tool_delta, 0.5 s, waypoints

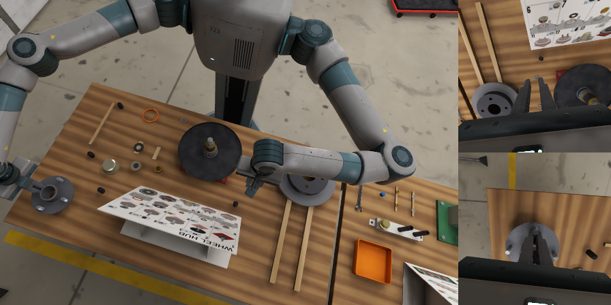R -631 972 252, -3 100 1, 37 0 93, 7. L 132 842 246, 1 100 0, -96 0 29, 20. Base. Camera 1044, 6 92 39, 100 -6 0

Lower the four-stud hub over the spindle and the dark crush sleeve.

R348629407500496498493 L497498499500500500500 B500500500
